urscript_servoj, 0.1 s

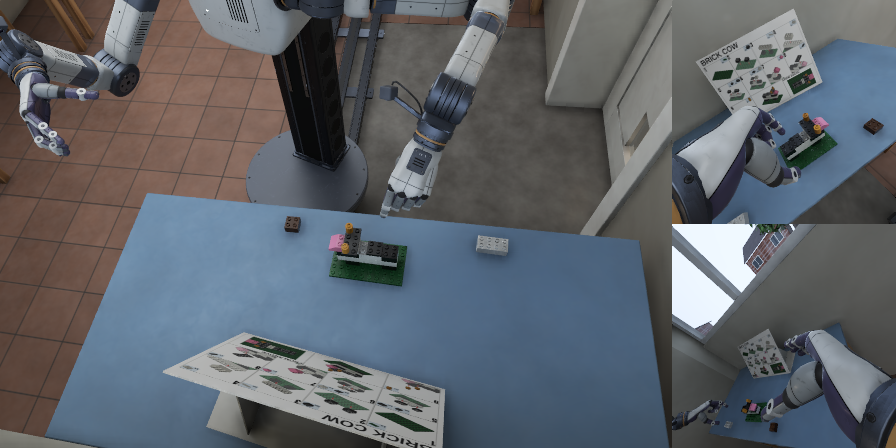R joints 36 18 -7 112 75 -72 60, 538 -48 341, -19 96 -19, 98 19 -3, 96, tips 15 -12 123, 21 106 124, 4 106 125, -13 107 122, -28 104 102. L joints 105 122 -102 118 96 -54 6, 351 510 176, 8 -27 -96, -99 -14 -5, 38, tips 15 -10 125, 15 -83 126, 7 -44 74, -10 -40 66, -22 -39 59. Torso joints 615. Base. Camera 838 742 1002, -40 -31 -86, -48 87 -9
servoj([0.6239, 0.3071, -0.1303, 1.9492, 1.3099, -1.2552, 1.0385]) # right
rq_move(0) # right
set_thumb([0.015, -0.012, 0.123]) # right
set_index([0.021, 0.106, 0.124]) # right
set_middle([0.004, 0.106, 0.125]) # right
set_ring([-0.013, 0.107, 0.122]) # right
set_little([-0.028, 0.104, 0.102]) # right
servoj([1.8393, 2.1308, -1.7749, 2.0608, 1.6752, -0.9464, 0.1036]) # left
rq_move(154) # left
set_thumb([0.015, -0.010, 0.125]) # left
set_index([0.015, -0.083, 0.126]) # left
set_middle([0.007, -0.044, 0.074]) # left
set_ring([-0.010, -0.040, 0.066]) # left
set_little([-0.022, -0.039, 0.059]) # left
set_torso([0.615])
set_base([0.000, 0.000, 0.0000])

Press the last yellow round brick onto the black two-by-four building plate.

servoj([1.8251, 2.0849, -1.7951, 2.0889, 1.6211, -0.9116, 0.0961]) # left
rq_move(171) # left
set_thumb([0.015, -0.015, 0.124]) # left
set_index([0.015, -0.080, 0.126]) # left
set_middle([0.006, -0.043, 0.073]) # left
set_little([-0.021, -0.039, 0.059]) # left
